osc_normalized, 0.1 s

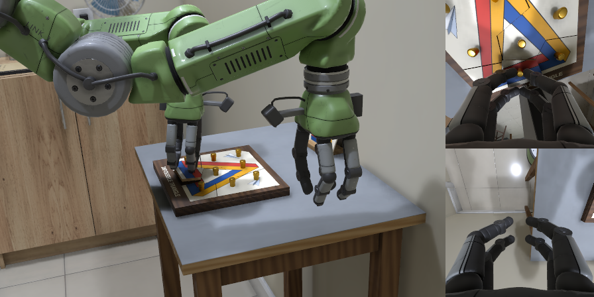R 492 -302 106, 0 0 -100, -2 100 0, 20, tips 19 -18 147, 18 18 146, -18 17 146, -18 -17 146. L 347 17 43, -14 -6 -99, -37 -92 11, 8, tips 18 12 146, 18 -12 147, -18 -6 145, -18 7 145. Base. Camera 171 -955 462, 24 90 -37, 96 -28 -6

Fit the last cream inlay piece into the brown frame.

[0.000, 0.000, 0.000, 0.000, 0.000, 0.000, 0.68, 0.000, 0.000, 0.000, 0.000, 0.000, 0.000, 0.000, 0.000, 0.000, 0.000, 0.000, 0.000, 0.000, 0.000, -0.008, 0.010, -0.015, -0.007, 1.00, 0.000, 0.000, 0.000, 0.000, 0.000, 0.000, 0.000, 0.000, 0.000, 0.000, 0.000, 0.000, 0.000, 0.000, 0.000]
